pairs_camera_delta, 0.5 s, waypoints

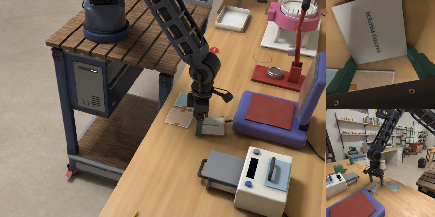R 120 49 1412, -4 77 64, -7 63 -77, 87. Camera 944, 4 -77 -63

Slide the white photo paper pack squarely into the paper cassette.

position x=-92 y=+82 z=-169 rotation rx=-0.6 ry=+12.0 rz=+10.0 grip=-6
